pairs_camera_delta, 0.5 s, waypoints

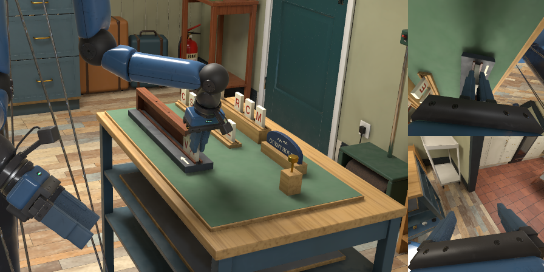R -185 144 942, 78 61 13, 8 11 -99, 94. L -18 27 1623, -19 75 64, -90 13 -42, 11. Base. Camera 720, 4 -92 -38

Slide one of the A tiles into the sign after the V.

R: position x=+0 y=+0 z=+0 | L: position x=-13 y=-9 z=+24 rotation rx=+0.1 ry=+0.0 rz=+0.0 grip=+15 | base forward=+0 left=+0 turn_left=+0.0
